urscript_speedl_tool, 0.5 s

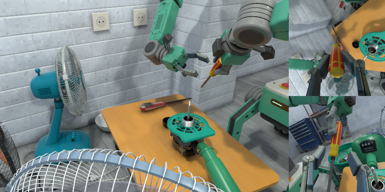R 171 273 720, 60 -5 -80, -63 58 -52, 49. L 209 245 652, -4 69 72, 1 72 -69, 24. Base. Camera 788, 0 46 89, 100 0 0

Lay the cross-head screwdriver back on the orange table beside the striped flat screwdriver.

speedl(in_tool([-0.002, -0.004, 0.017, 0.03, 0.00, -0.01]), a=5) # right
rq_move(148) # right
speedl(in_tool([0.001, 0.003, 0.002, 0.02, 0.00, -0.01]), a=5) # left
rq_move(255) # left
set_base([0.000, 0.000, 0.000])
